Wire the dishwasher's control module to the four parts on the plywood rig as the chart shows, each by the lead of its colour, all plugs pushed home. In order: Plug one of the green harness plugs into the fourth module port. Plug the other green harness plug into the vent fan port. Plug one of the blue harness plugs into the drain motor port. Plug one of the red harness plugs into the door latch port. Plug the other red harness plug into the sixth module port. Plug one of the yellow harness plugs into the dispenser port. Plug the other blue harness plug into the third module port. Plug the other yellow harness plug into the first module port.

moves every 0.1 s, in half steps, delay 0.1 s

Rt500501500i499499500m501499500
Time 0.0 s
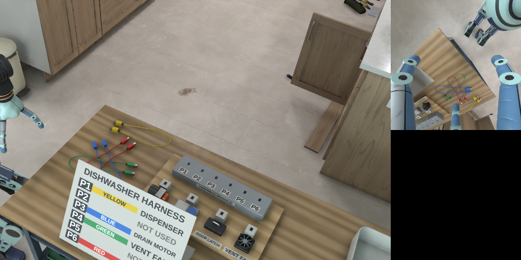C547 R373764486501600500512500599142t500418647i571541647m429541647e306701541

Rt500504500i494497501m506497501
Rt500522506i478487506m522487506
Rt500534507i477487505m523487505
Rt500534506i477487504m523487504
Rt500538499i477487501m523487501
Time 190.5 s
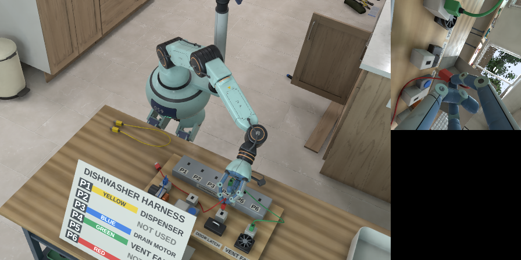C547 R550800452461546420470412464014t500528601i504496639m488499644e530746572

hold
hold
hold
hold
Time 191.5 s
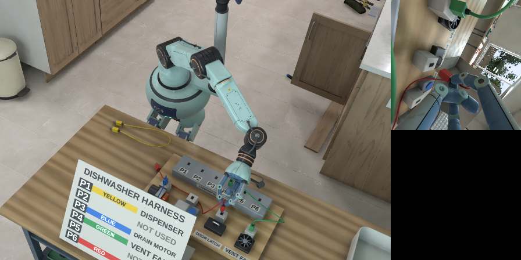C547 R550801452460546421470412464014t500528601i504496639m488499644e530748572

R502510499502506499500
R500510500
R500510500
R500508500
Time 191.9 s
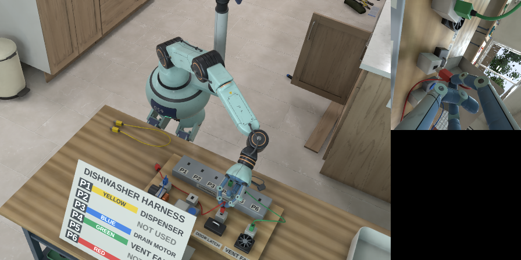C547 R550804452458547423468412464014t500528601i504496639m488499644e532751571

R500508500
R500508500
R501508502
R501508502
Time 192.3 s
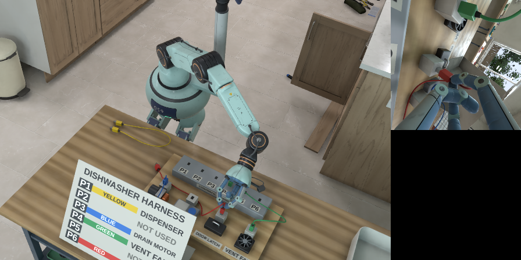C547 R550806452458547423469412464014t500528601i504496639m488500644e532751570

R501508502
R500508500
hold
hold
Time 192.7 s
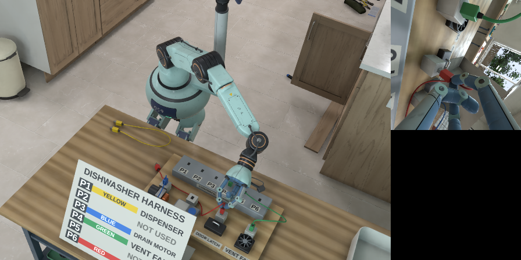C547 R550806452458547423468412464013t500528601i503498639m488501645e532751570

hold
hold
R500508500
R501514502
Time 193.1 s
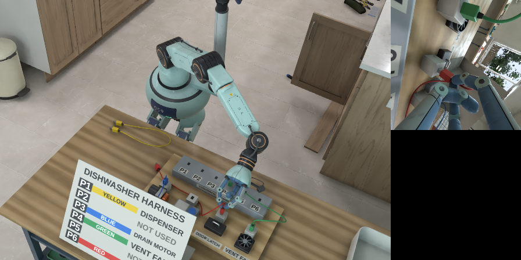C547 R550807452458547423468412464013t500528601i503498639m488501645e532751570

R502518503
R504520502
R502526503
R502530503t500500501m517494490
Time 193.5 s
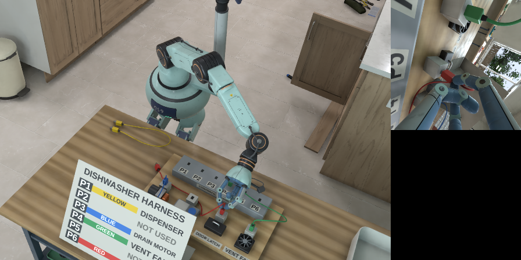C547 R551808453458547422468412464013t500528601i504501640m488504645e532752570

R502532503t500500502i482492486m517492490
R501532502i482491485
R501528502i482491486m517491490
R500524500
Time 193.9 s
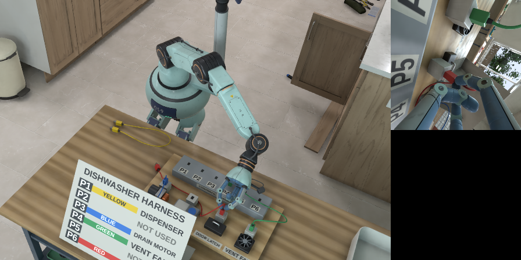C547 R551810454458546422468412465016t500528602i504505641m489508646e533752570

R498510497
R496496493
R495490492
R496490493
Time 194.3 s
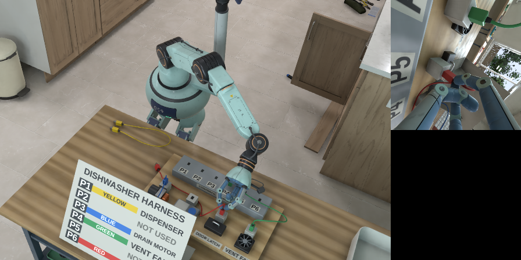C547 R551809453458547423468412464013t500528603i504500640m488504645e533752570

R498492497t500500499
Ri483498488m518498491
Rt500500501
Rt500500501
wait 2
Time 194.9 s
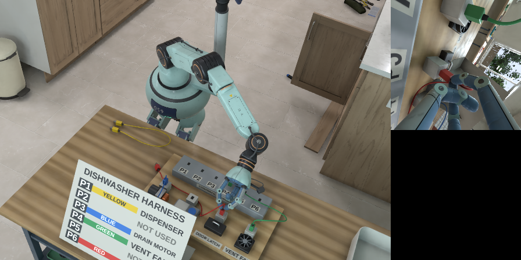C547 R551808452458547423469412464014t500528603i503497639m488500644e532752570

Ri515508505m491506499
Rt500500499
Rt500500498i516509506
Ri513508505m494504501
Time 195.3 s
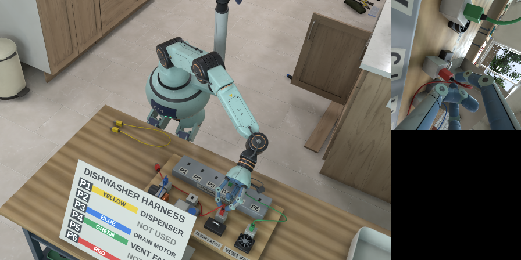C547 R551808452458547423469412464024t500528602i513502643m483504643e532752570

Ri503505503m501503503
R500502500t500500501i498503502m504502503
Ri495501500m505501502
Ri496500500
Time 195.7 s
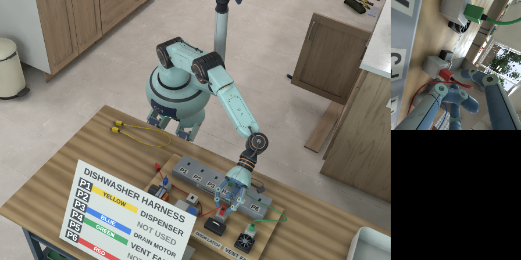C547 R551808452458547423469412464030t500528601i519509647m482508646e532752570

Rt500500501m502500500
hold
Ri499500500
Rm501501500
R502496503
R508474524501496502500
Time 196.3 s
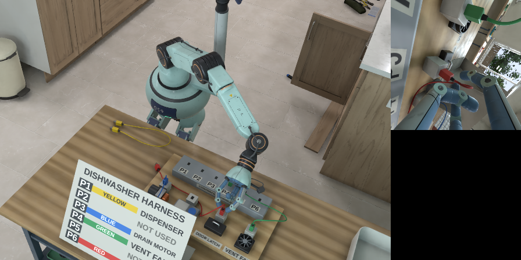C547 R551808452458547423469412464026t500529603i515509646m485508646e532752570

R507452545506492501500
R479448565518490505500
R445462575531488511500
R427480567543484516500
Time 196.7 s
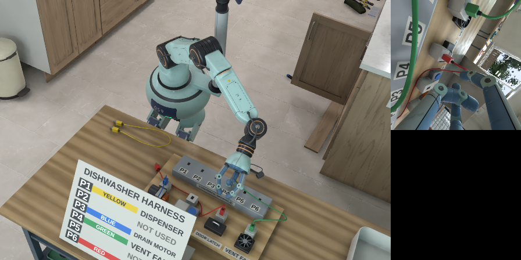C547 R549799463461552424474415455026t500528603i515509646m485509646e528739576

R420492560553478516500
R423498551553474514500
R428498547550470509500
R433498544545468505500
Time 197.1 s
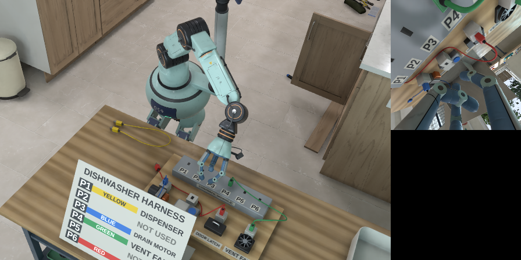C547 R532798476466572440494435425026t500529603i515509646m485509646e515725585

R436498540540464501500
R437498539536462497500
R440500540531462493500
R438500541525460491500
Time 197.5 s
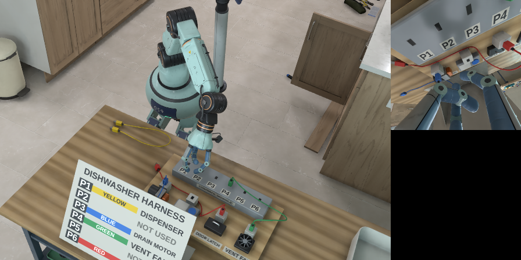C547 R519798486481587455517457411026t500529603i515509646m485509646e504718591

R440500540520460490500
R438502541514462489500
R437506542511462488500
R435510543505464490500
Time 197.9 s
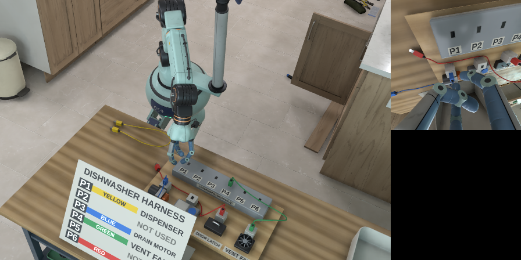C547 R506799495500593463540466415026t500528603i515509646m485509646e494713598

R434516546503466489500
R433534547501468490500
R438552544501472490500
R454566531505480492500
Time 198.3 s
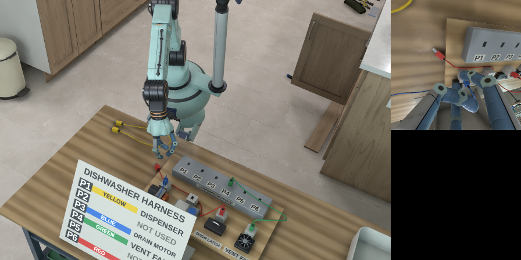C547 R493804505516593466557463427026t500529603i515509646m485509646e487710605

R472576520508488495500
R488568510510494496500
R497548502508498497500
R500526500504500500500
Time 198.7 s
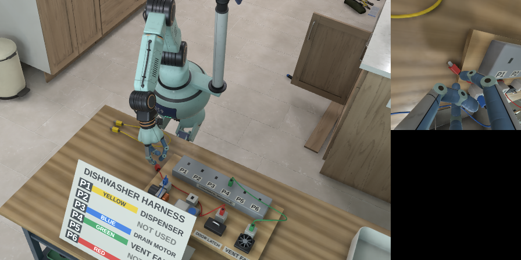C547 R487819509522594472561465430026t500528603i515509646m485509646e484713600

hold
hold
hold
hold
hold
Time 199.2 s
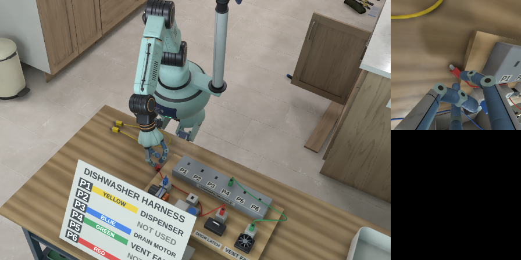C547 R487821509522594474561465429026t500529603i515509646m485509646e483715597

hold
hold
Ri506504500m493503500
hold
hold
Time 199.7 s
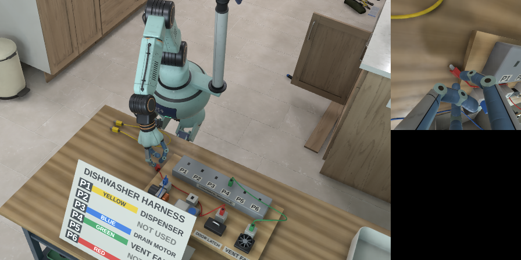C547 R487821509522594474561465429027t500529603i516509646m484509646e483715597

hold
hold
hold
hold
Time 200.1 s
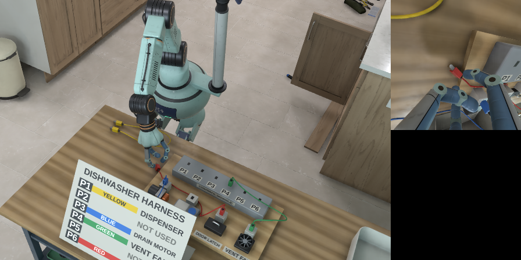C547 R487821509522594474561465429035t500528603i521512646m478512646e483715597

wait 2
R500508500502502499500
R499516498
R501520497500502500500
R501518497500502500500
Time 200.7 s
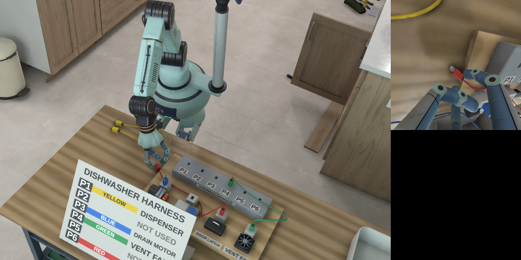C547 R487823509522594474560466428036t500528603i521513646m478512646e483715596

R500518500
R500518500
R500514500
R500510500i502500501
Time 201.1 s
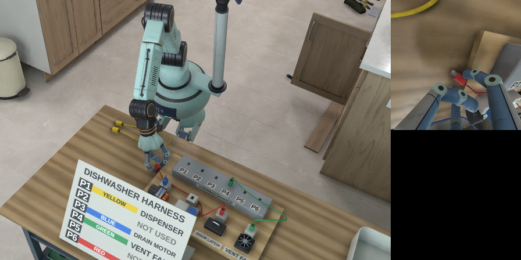C547 R487827509522594474560466428035t500529603i520512646m478512646e483717594

R500506500i503501502
Ri504502502
Ri505503503
Ri505505502
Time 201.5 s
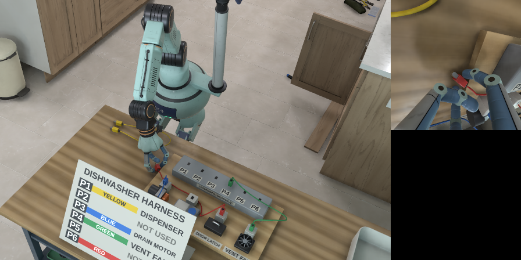C547 R487828509522594474560466428035t500528603i521511647m478512646e483717594

Ri503503501m509495501
Ri501502500m517491494
Ri487493498m517491493
Ri486493497m518490490
Rm517491489
